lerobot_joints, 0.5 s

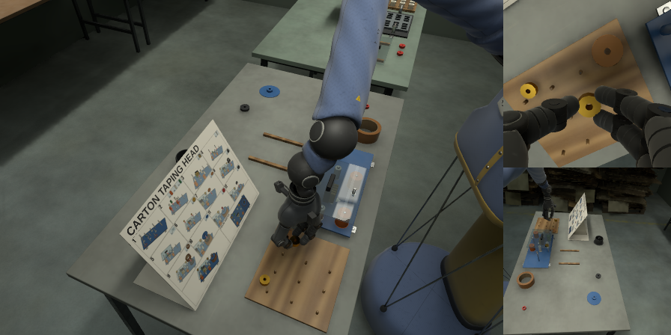R joints 121 -10 -125 93 -48 28 -24, 685 252 110, 0 0 -100, -78 -62 0, 16, tips 0 -20 176, 15 18 178, -15 19 178. Torso joints 647. Base. Camera 760 756 903, 5 -69 -73, -100 -8 0
{"j1.pos": 120.6, "j2.pos": -9.9, "j3.pos": -124.8, "j4.pos": 92.9, "j5.pos": -47.9, "j6.pos": 28.1, "j7.pos": -24.5, "grip.pos": 11, "thumb_x.pos": 0.0, "thumb_y.pos": -20.5, "thumb_z.pos": 175.9, "index_x.pos": 15.2, "index_y.pos": 17.7, "index_z.pos": 177.8, "middle_x.pos": -15.2, "middle_y.pos": 18.5, "middle_z.pos": 177.9, "t1.pos": 646.6, "forward.pos": 0.0, "left.pos": 0.0, "turn_left.pos": 0.0}

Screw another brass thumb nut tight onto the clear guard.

{"j1.pos": 128.0, "j2.pos": -8.1, "j3.pos": -130.1, "j4.pos": 99.5, "j5.pos": -39.3, "j6.pos": 30.4, "j7.pos": -68.2, "grip.pos": 1, "thumb_x.pos": 0.0, "thumb_y.pos": -8.7, "thumb_z.pos": 171.8, "index_x.pos": 15.2, "index_y.pos": 8.7, "index_z.pos": 174.8, "middle_x.pos": -15.2, "middle_y.pos": 7.5, "middle_z.pos": 173.8, "t1.pos": 647.0, "forward.pos": 0.0, "left.pos": 0.0, "turn_left.pos": 0.0}
